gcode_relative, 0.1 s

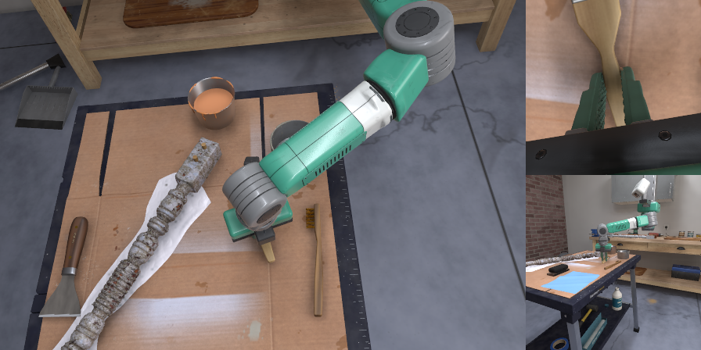R 506 -202 833, -20 -6 -98, -29 96 0, 17. Camera 896 -127 1664, -52 -7 -85, 4 99 -10

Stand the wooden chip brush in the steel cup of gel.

G91 G1 X0.0 Y0.0 Z11.0 A0.0 B0.0 C0.0 S0.0
